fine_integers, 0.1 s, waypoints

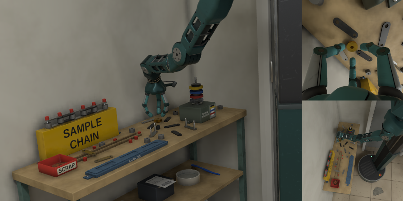R 436 -405 45, 0 0 -100, -2 100 0, 45, tips 0 -31 152, 26 15 153, -27 15 152. Base. Camera -13 1513 571, 23 -94 -23, -97 -22 -8
43564,-40480,4519,-254,31377,45,4487,0,-3095,15235,2646,1528,15252,-2659,1535,15241,0,0,0

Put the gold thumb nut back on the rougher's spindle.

43568,-40492,2907,-253,31369,33,4493,0,-3116,15284,2684,1534,15262,-2697,1542,15251,9,0,4
